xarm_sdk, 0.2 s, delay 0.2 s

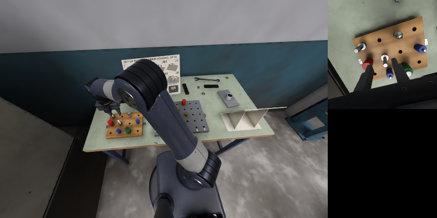R 395 413 132, 0 -1 -100, -1 -100 1, 43. Base. Head -5 55. Camera 13 149 695, 57 -5 -82, -8 -100 0
arm.set_servo_cartesian([394.9, 413.3, 131.9, 179.6, -0.3, -0.4])
arm.set_gripper_position(333)
base.move(0.0, 0.0, 0.0)
head.move(-4.8, 55.0)

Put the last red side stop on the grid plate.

arm.set_servo_cartesian([377.7, 466.8, 87.8, 179.9, -0.2, -0.3])
base.move(0.0, -0.1, 0.0)
